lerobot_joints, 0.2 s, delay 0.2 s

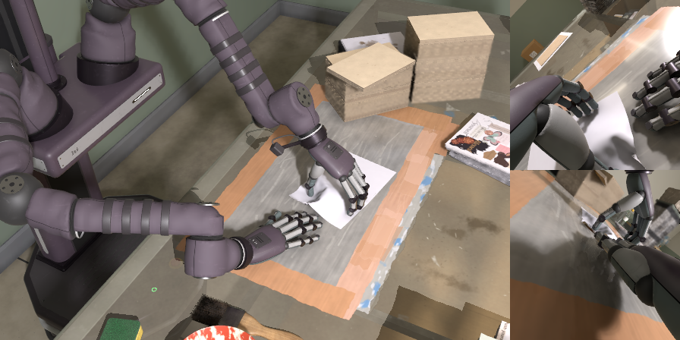R joints 46 88 72 74 -52 44 -64, 716 -133 748, 12 33 -94, 33 88 35, 31, tips 61 118 83, 27 159 110, 5 170 116, -19 161 111, -41 133 100. L joints -27 66 -25 83 -71 3 80, 775 31 814, 1 0 -100, -99 12 -1, 92, tips 15 12 139, 21 -95 141, 4 -94 140, -12 -96 135, -28 -98 121. Torso joints 528. Camera 1140 -850 1748, -40 63 -66, 87 49 -6
{"right_j1.pos": 46.4, "right_j2.pos": 88.3, "right_j3.pos": 71.9, "right_j4.pos": 74.3, "right_j5.pos": -51.6, "right_j6.pos": 44.2, "right_j7.pos": -64.1, "right_grip.pos": 27, "right_thumb_x.pos": 60.9, "right_thumb_y.pos": 118.5, "right_thumb_z.pos": 83.0, "right_index_x.pos": 27.3, "right_index_y.pos": 159.1, "right_index_z.pos": 109.6, "right_middle_x.pos": 4.7, "right_middle_y.pos": 170.2, "right_middle_z.pos": 115.8, "right_ring_x.pos": -18.6, "right_ring_y.pos": 161.3, "right_ring_z.pos": 110.6, "right_little_x.pos": -40.9, "right_little_y.pos": 133.2, "right_little_z.pos": 100.0, "left_j1.pos": -26.5, "left_j2.pos": 66.4, "left_j3.pos": -24.7, "left_j4.pos": 82.8, "left_j5.pos": -71.3, "left_j6.pos": 2.6, "left_j7.pos": 79.7, "left_grip.pos": 80, "left_thumb_x.pos": 14.8, "left_thumb_y.pos": 12.0, "left_thumb_z.pos": 139.3, "left_index_x.pos": 21.1, "left_index_y.pos": -94.8, "left_index_z.pos": 140.5, "left_middle_x.pos": 3.7, "left_middle_y.pos": -94.4, "left_middle_z.pos": 140.4, "left_ring_x.pos": -12.1, "left_ring_y.pos": -95.8, "left_ring_z.pos": 135.5, "left_little_x.pos": -27.6, "left_little_y.pos": -98.0, "left_little_z.pos": 120.6, "t1.pos": 528.2}

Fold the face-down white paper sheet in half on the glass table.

{"right_j1.pos": 46.4, "right_j2.pos": 88.3, "right_j3.pos": 71.9, "right_j4.pos": 74.2, "right_j5.pos": -51.5, "right_j6.pos": 44.3, "right_j7.pos": -64.1, "right_grip.pos": 27, "right_thumb_x.pos": 61.0, "right_thumb_y.pos": 118.5, "right_thumb_z.pos": 83.1, "right_index_x.pos": 27.9, "right_index_y.pos": 158.6, "right_index_z.pos": 110.0, "right_middle_x.pos": 4.7, "right_middle_y.pos": 170.2, "right_middle_z.pos": 115.7, "right_ring_x.pos": -18.6, "right_ring_y.pos": 161.2, "right_ring_z.pos": 110.7, "right_little_x.pos": -41.6, "right_little_y.pos": 136.1, "right_little_z.pos": 96.3, "left_j1.pos": -26.2, "left_j2.pos": 66.6, "left_j3.pos": -24.4, "left_j4.pos": 82.7, "left_j5.pos": -71.5, "left_j6.pos": 2.7, "left_j7.pos": 79.6, "left_grip.pos": 61, "left_thumb_x.pos": 15.6, "left_thumb_y.pos": 1.6, "left_thumb_z.pos": 140.6, "left_index_x.pos": 21.1, "left_index_y.pos": -90.8, "left_index_z.pos": 140.5, "left_middle_x.pos": 3.7, "left_middle_y.pos": -92.4, "left_middle_z.pos": 140.3, "left_ring_x.pos": -12.1, "left_ring_y.pos": -88.8, "left_ring_z.pos": 135.5, "left_little_x.pos": -27.6, "left_little_y.pos": -92.0, "left_little_z.pos": 120.6, "t1.pos": 527.9}
